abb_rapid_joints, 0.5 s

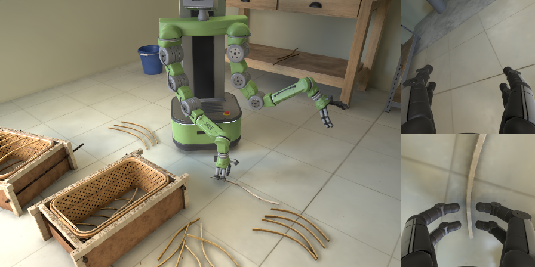R joints -33 18 20 42 28 -95 89, 486 63 18, 1 1 -100, 89 -46 1, 26, tips 19 -21 130, 18 21 131, -18 21 131, -18 -21 131. L joints 60 8 23 95 26 -89 77, 381 719 318, 38 66 -64, 47 -74 -48, 126, tips 18 74 147, 18 -74 147, -18 -74 147, -18 74 147. Torso joints 43. Camera 1859 -123 1130, -86 4 -51, 6 100 -3
T_ROB_R: MoveAbsJ [-32.7,18.2,19.7,42.1,28.4,-94.6,88.7], vmax, fine, tool0;
T_ROB_R: g_MoveTo 25.8;
T_ROB_R: Set_thumb [18.6,-21.1,130.1];
T_ROB_R: Set_index [18.4,20.7,130.6];
T_ROB_R: Set_middle [-18.4,20.8,130.6];
T_ROB_R: Set_ring [-18.4,-20.9,130.5];
T_ROB_L: MoveAbsJ [60.1,7.7,22.6,94.9,26.5,-89.3,77.4], vmax, fine, tool0;
T_ROB_L: g_MoveTo 126.1;
T_ROB_L: Set_thumb [18.4,74.0,146.6];
T_ROB_L: Set_index [18.4,-74.1,146.5];
T_ROB_L: Set_middle [-18.4,-74.1,146.5];
T_ROB_L: Set_ring [-18.4,74.0,146.6];
Set_torso [42.9];

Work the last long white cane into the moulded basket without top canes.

T_ROB_R: MoveAbsJ [-32.6,23.5,14.4,36.7,26.1,-88.7,86.2], vmax, fine, tool0;
T_ROB_R: g_MoveTo 15.2;
T_ROB_R: Set_thumb [18.6,-16.1,131.1];
T_ROB_R: Set_index [18.4,15.7,130.6];
T_ROB_R: Set_middle [-18.4,15.8,130.6];
T_ROB_R: Set_ring [-18.4,-15.9,130.5];
T_ROB_L: Set_ring [-18.4,74.1,146.5];
